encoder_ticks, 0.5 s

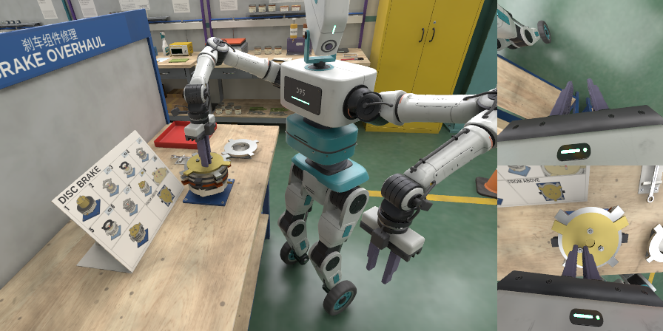R joints 118 18 -120 84 -60 74 107, 504 -93 160, 0 0 -100, -80 -60 0, 12. L joints 25 109 -46 112 100 -67 8, 299 520 68, -1 0 -100, 0 100 0, 36. Torso joints 395. Base. Camera 792 773 707, -40 -74 -54, -86 50 -6
3388,2251,680,2998,1364,2894,3267,12,2337,3289,1526,3318,3183,1288,2141,36,395,0,0,2048

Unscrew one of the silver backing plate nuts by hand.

3328,2277,771,2998,1283,2952,2543,0,2336,3288,1525,3318,3181,1289,2142,36,396,0,0,2048
